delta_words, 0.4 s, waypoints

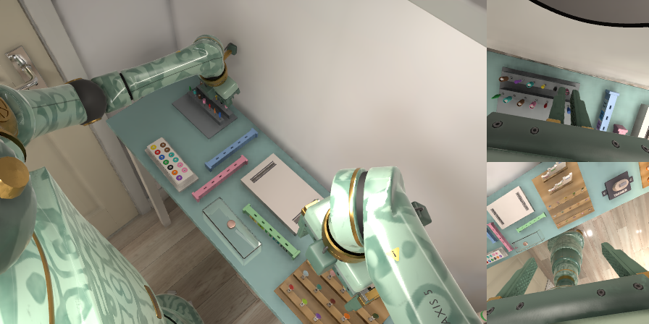R 127 565 156, 0 100 0, 48 0 -88, 110. L -41 862 697, 18 97 16, 68 -1 -73, 10. Base. Camera 932, 1 87 50, 100 -1 0

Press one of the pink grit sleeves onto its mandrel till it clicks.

R right 0 L down 8 close 10 B500500500
